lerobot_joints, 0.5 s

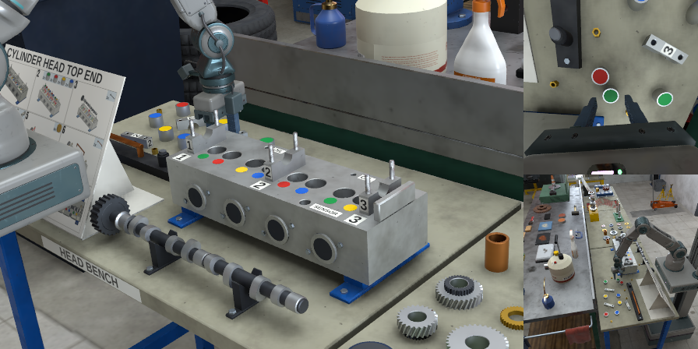R joints 2 46 -9 113 17 23 55, 517 -79 59, 1 0 -100, 98 18 0, 50. Torso joints 601. Base. Camera -470 -1262 712, 61 67 -43, 71 -70 -9
{"j1.pos": 2.4, "j2.pos": 45.6, "j3.pos": -9.2, "j4.pos": 112.8, "j5.pos": 17.1, "j6.pos": 22.5, "j7.pos": 55.1, "grip.pos": 46, "t1.pos": 601.2, "forward.pos": 0.0, "left.pos": 0.0, "turn_left.pos": 0.0}

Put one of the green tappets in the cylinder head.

{"j1.pos": 3.8, "j2.pos": 48.6, "j3.pos": -7.7, "j4.pos": 111.6, "j5.pos": 17.7, "j6.pos": 21.2, "j7.pos": 54.1, "grip.pos": 46, "t1.pos": 601.2, "forward.pos": 0.0, "left.pos": 0.0, "turn_left.pos": 0.0}
